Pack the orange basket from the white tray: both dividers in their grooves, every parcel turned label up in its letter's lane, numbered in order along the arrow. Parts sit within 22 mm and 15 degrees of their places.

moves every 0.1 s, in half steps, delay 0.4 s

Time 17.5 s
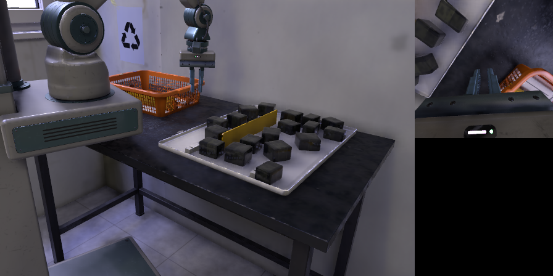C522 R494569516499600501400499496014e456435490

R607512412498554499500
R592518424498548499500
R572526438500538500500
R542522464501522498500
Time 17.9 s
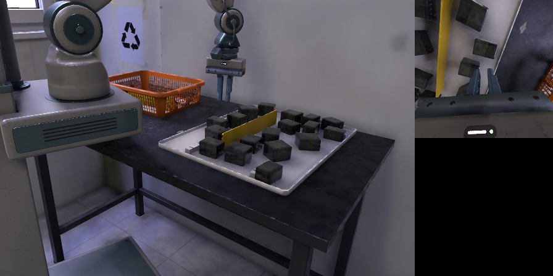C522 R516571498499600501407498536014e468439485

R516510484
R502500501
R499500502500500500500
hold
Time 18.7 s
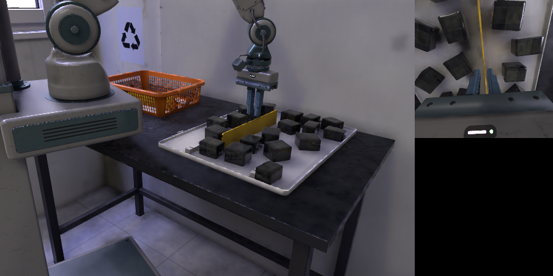C522 R535575483499600501423499564014e482447480

R501536503
R500520500
hold
R500502500
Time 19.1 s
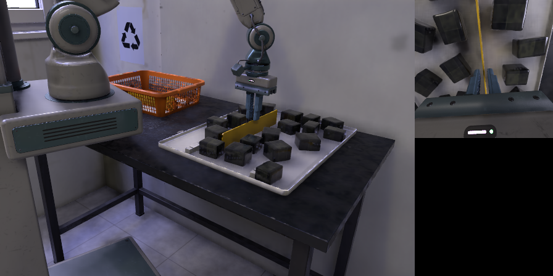C522 R535580483499600500423499564014e484449481

hold
R500500500501500498486
hold
R500500500500500500500
hold
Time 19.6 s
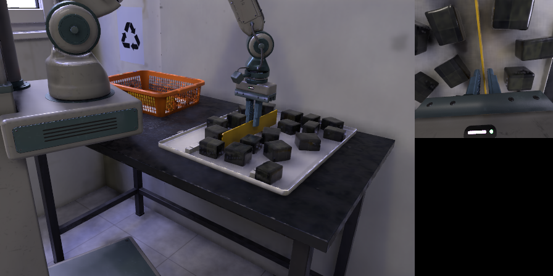C522 R535584483499600500423499564014e486452482

R500498500
R498464499
R498422499
R494384504500498500500e429438498
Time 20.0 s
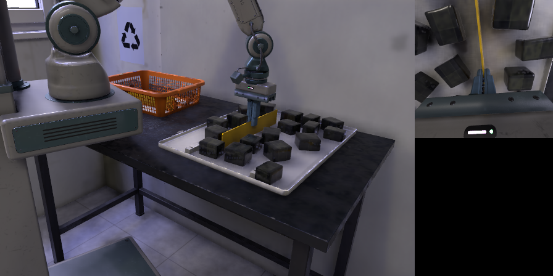C522 R535584483500600501423500564002e486452482

R488372511500494500500
R468384538500482500500
R444410563498466499500
R423448588498454499500
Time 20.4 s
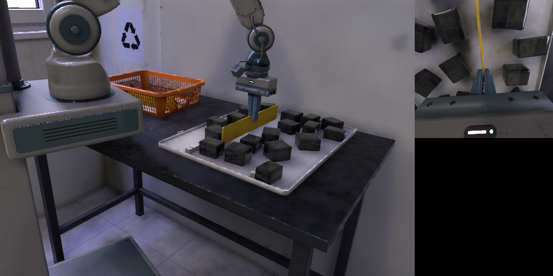C522 R535577483500600501423499564002e482448481

R412478601499448502500
R409496604499446502500
R408502606500446500500
R408502606500446500500
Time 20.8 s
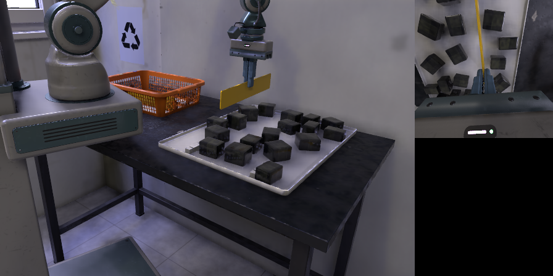C522 R528554490500600500416500554002e465435480

R409500604500446500500
R409500604500446500500
R408500606502448501500
R408500606502448501500
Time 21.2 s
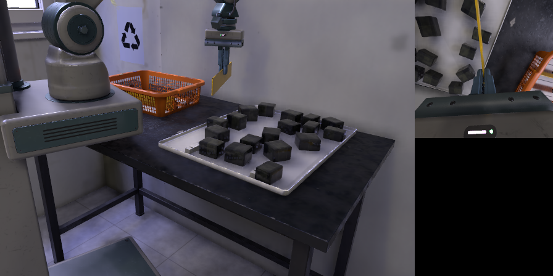C522 R510551511500600500402500519002e454431483

R409500604500446500500
R409500604500446500500
R409500604500446500500e479514548
R409502604501446503500e480520552
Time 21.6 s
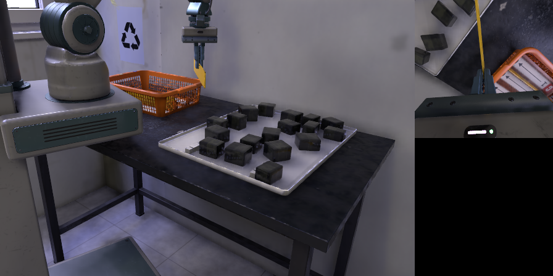C522 R491551532501600500402501481002e448430488

R411506604502446501500e485526556
R418534594500452500500e494538566
R432566580500460500500e501550577
R456590553502474501500e506554574
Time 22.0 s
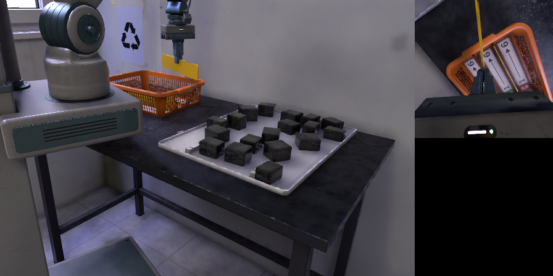C522 R472552553501600500416501446002e443433496

R481592525502488501500
R497564503
R501528498
hold
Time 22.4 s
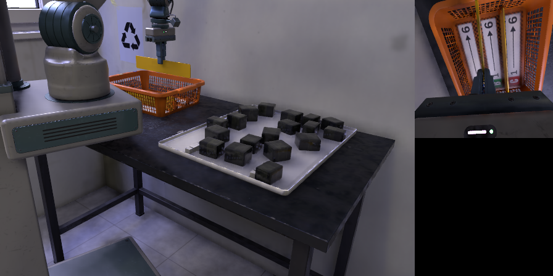C522 R455558572501600499439500420002e441440509

R501498498500500500500
hold
R501510498
R499522497499500502500
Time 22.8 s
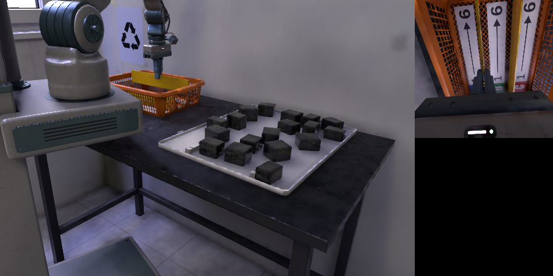C522 R453571576501600500444500417002e443447518

R501532498
R501532498
R501532498
R500534500
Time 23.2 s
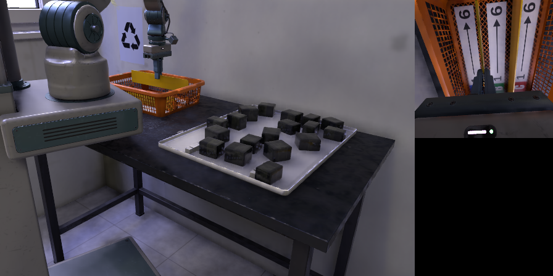C522 R453572575501600500444500417002e443447518

R500532500
R500528500
R500516500
hold
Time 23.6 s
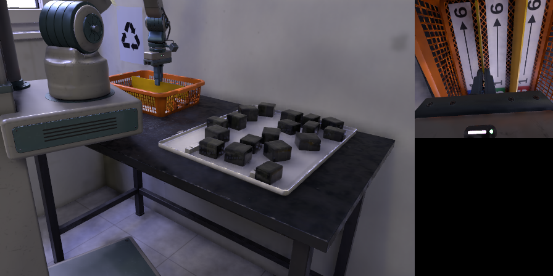C522 R453578575500600500444500417002e444451521

hold
hold
hold
hold
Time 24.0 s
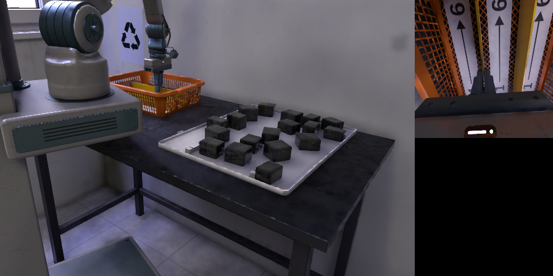C522 R453584575500600500444500417002e445455524

R501502498500500500540
R501502498500500500540
R501502498500500500540
R500502500500500500540
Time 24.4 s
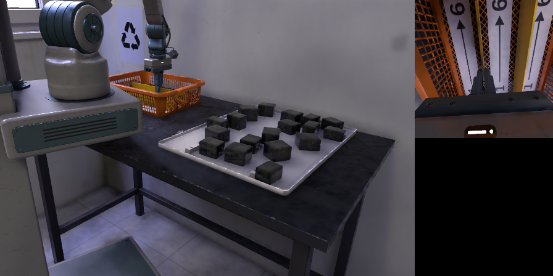C522 R453584575500600500444500417002e445455524

R500502500500500500540
R500500500500500500537
hold
hold
R500486500
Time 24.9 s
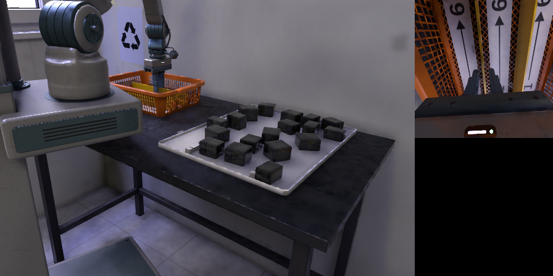C522 R453584575500600500444500417035e445455524

R500448500
R503404499
R509376493
R524376481497502497500
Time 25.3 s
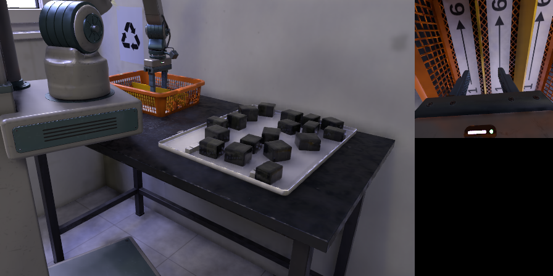C522 R453584575500600500444500417056e445455524

R558406456493504491500
R586444437488508485500
R607488423487510483500
R611512418485510482500e509498493
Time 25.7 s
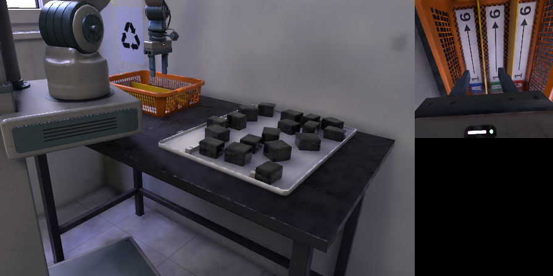C522 R454565574500600500444500417056e443445515

R614524415485510482500
R612524416485510482500
R614526417485510482500
R614524417485508482500
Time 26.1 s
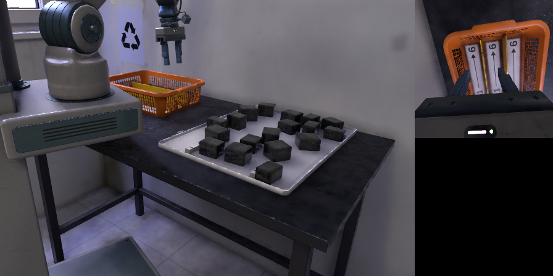C522 R472555561510599492439500421056e443438505

R611524418483508481500
R612524416483510481500
R613524419484510484500
R613524419484510484500
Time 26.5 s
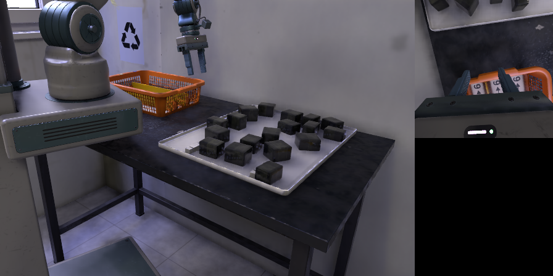C522 R495560544521596481434500425056e448440506

R612524416483510483500
R612524416483510483500e541550529
R612522416483508483500
R613522419483508483500
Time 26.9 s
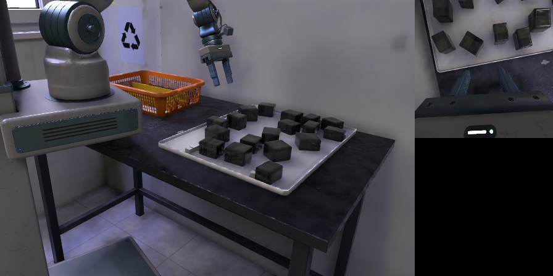C522 R518565528530590469429499430056e455445509

R613524419482510485500
R608524421484510486500
R595520427486508487500
R575514443489506490500
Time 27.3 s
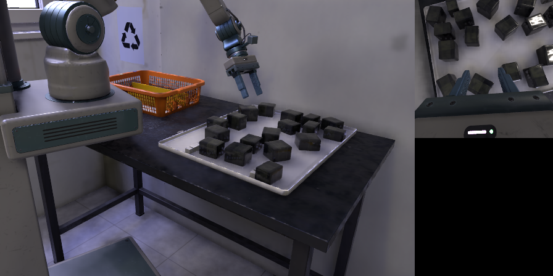C522 R541570510537582456424499435056e464455514

R541508472494502494500
R513504492
R499500502
hold
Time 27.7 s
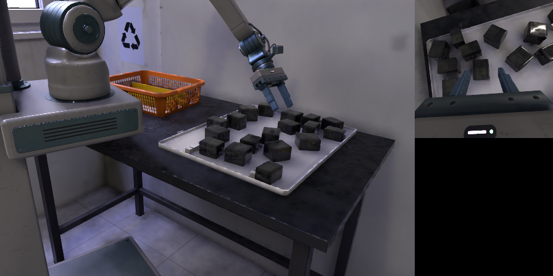C522 R562574495541573445420499440056e476468516

R499510502
R499538504
R500562506
R501566504
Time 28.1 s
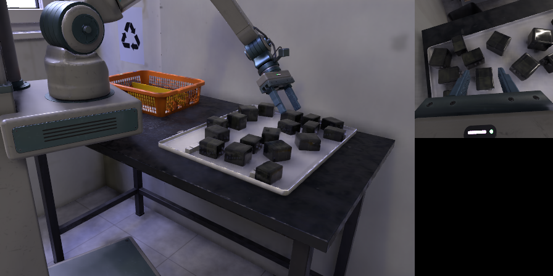C522 R565575493542571443420500440056e479472516

R500550500
R498526499
R500508500
hold
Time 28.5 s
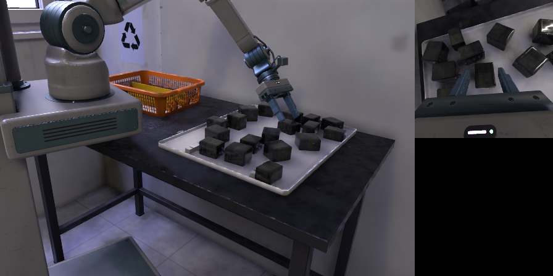C522 R565583494542571443420500440056e481477518

hold
R500500500498500499484
hold
hold
hold
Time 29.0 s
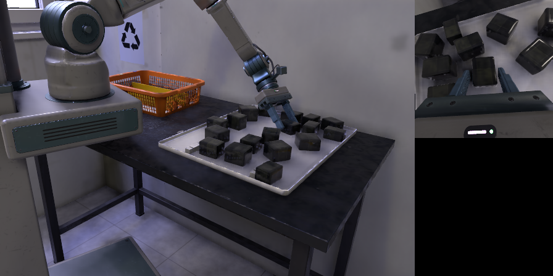C522 R565588494542571443420500440056e482482520

R500492500505500504500
R498466499519504513494
R494440500536508525500
R482430502556512539500e533390361
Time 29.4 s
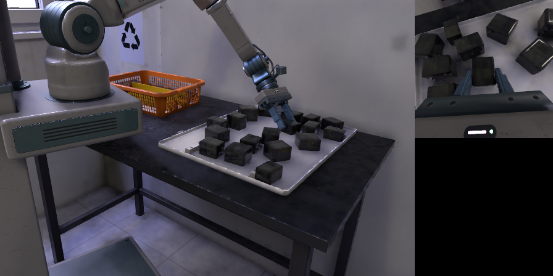C522 R565588494542570443420500440045e482482520

R470436508573514547500e531404344
R459452515584516550500e536432328
R454466518587516549500
R451480519589516548500
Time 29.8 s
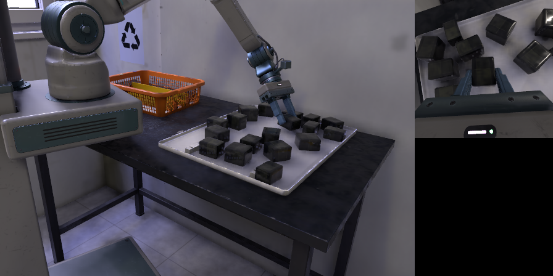C522 R565583494534580451418500442045e485472510

R451492519592516545500
R464528513588516539500
R478562507575514533500
R490568505553510523500
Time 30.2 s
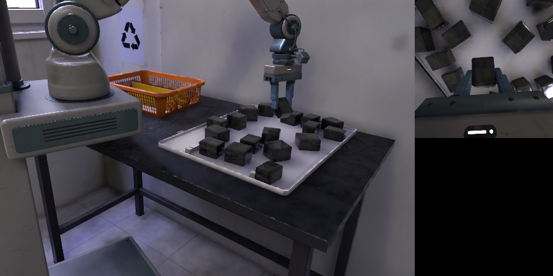C522 R557573496501600498413500451045e493458478

R497552503532506511500
R497526501514502503500
hold
R500502500
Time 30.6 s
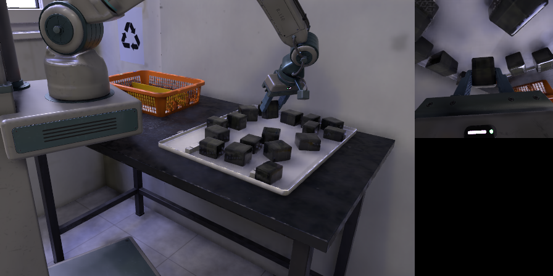C522 R549578499477581554408500461045e503470445

hold
hold
hold
R500500500477500492510
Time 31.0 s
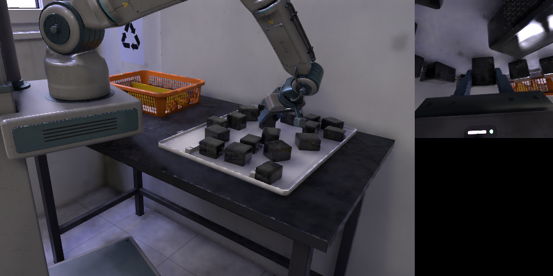C522 R549585499474571565407501463045e507481437

R499500502453500484500
R496500505428500475500
R497500501414500468500e451412671
R499498502407500463500e443434683
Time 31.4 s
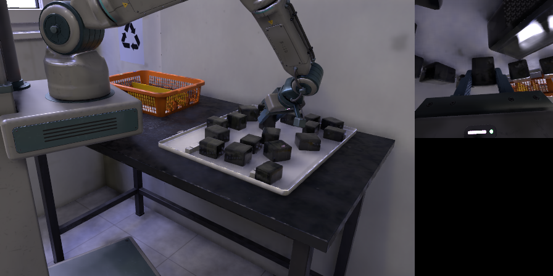C522 R549585499475572565407501463047e507481437

R499498502405500463500e441470683
R499500502406500465500e444506678
R502500501408498466500e444540678
R502498501413498465500
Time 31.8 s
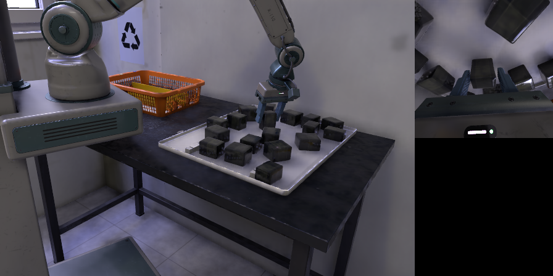C522 R549585499491597520407499463055e501465461

R502498501420500468500
R502498501448500478500
R503498499476500490500
R501496496
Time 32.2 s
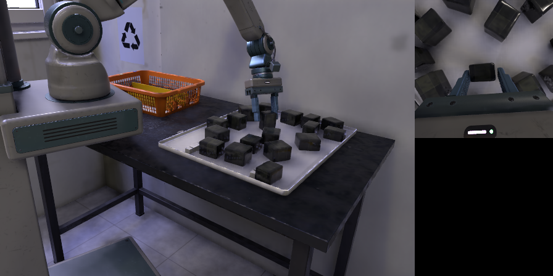C522 R548585499515590459407498463055e490464496

hold
hold
hold
R500500500500500500487
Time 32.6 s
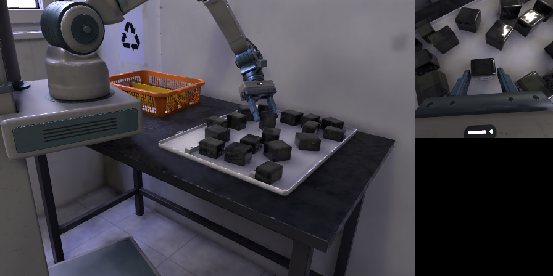C522 R549585499525571434407500464055e482476517

hold
hold
hold
R501496498513500505500
R499488497541500516496
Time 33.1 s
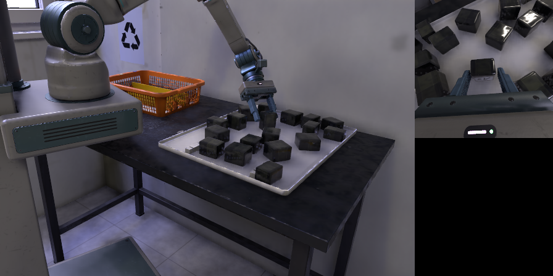C522 R549585500525571434407500464053e481476517

R499482496569500528500e539408370
R502484494587500535500e546414338
R503492497598500536500e551446323
R503500497598500536500e558484315
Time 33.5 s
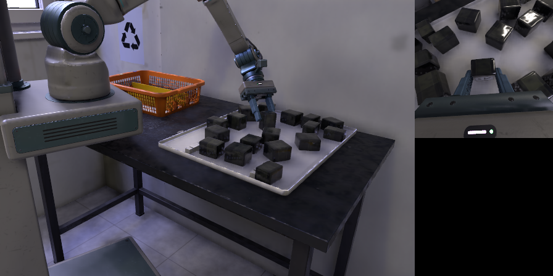C522 R549585500524573436407500464045e482475516

R503506497598500536500e566524317
R503516499596500535500
R504522501591502532500
R503520499574502526500e546606355
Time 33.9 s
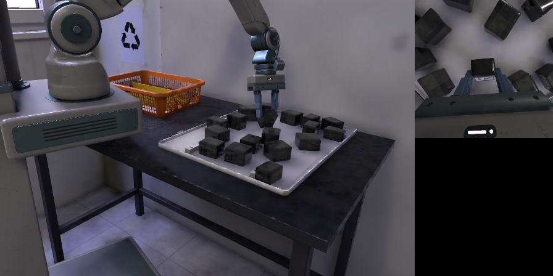C522 R548583499504599484407498463045e491460487

R503514499555500519500e528590408
R499510502528500510500
hold
hold
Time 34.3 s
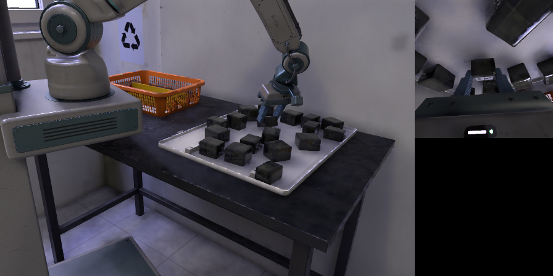C522 R549586499481587546407499463045e504471451

R497504501496500499510
R497504503479500493500
R497504503458498486500
R498502506436498476500
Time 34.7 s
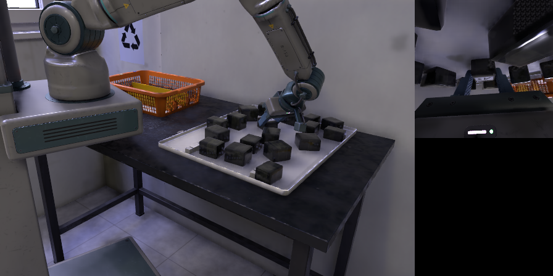C522 R549587498474571566407500463045e508482439

R499502504421500470500
R499500504420500468500
R499496504430498471500e442460666
R501496503456500480500
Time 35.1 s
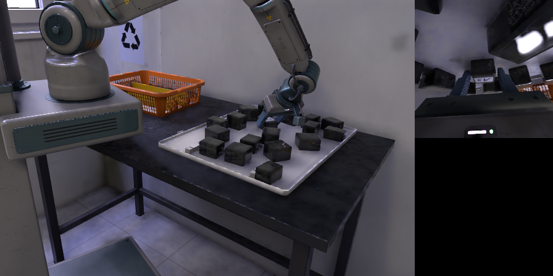C522 R549588499478580555407500463055e506476445

R503498499482500492500
R501500496
hold
R499494502
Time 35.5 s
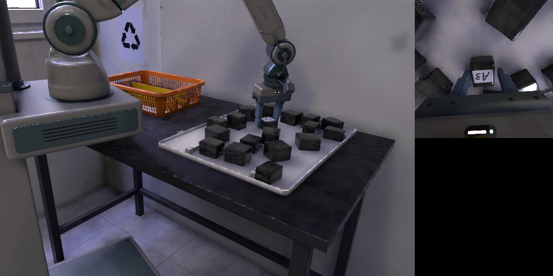C522 R548588500496600508407500462055e496463478

R499460496496504499500
R499426485487512495500
R496422456465530492500
R491446427440550490500
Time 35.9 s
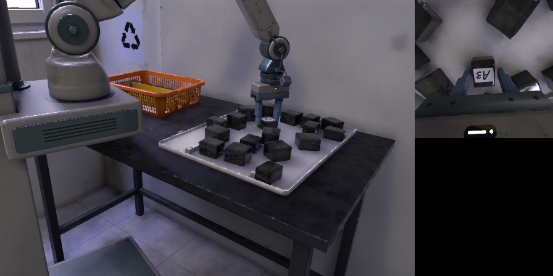C522 R549588499500600500407500463055e494462483

R494478409424562493500
R495498405418564497500
R496508414427558504500
R497510431440548507500
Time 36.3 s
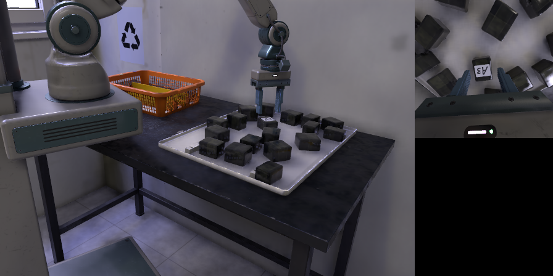C522 R548577495503599489404500472055e487456488

R498506457464528506500
hold
hold
hold
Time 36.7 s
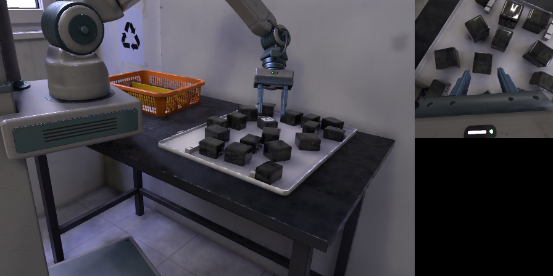C522 R547574478490581442401499515055e485471509

R500532500500500500509
R499562497
R499570497
R500554500501500498500
